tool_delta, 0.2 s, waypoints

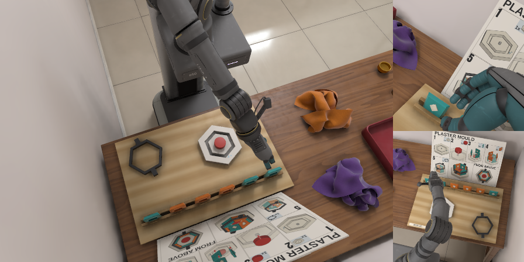R 198 738 251, 30 95 13, 36 1 -93, 21, tips 13 22 104, 18 55 105, 3 57 105. Base. Camera 870, -1 91 41, 100 1 0

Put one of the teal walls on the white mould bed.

R521535517498542502494t500506499i500496499m500498499 B500500500
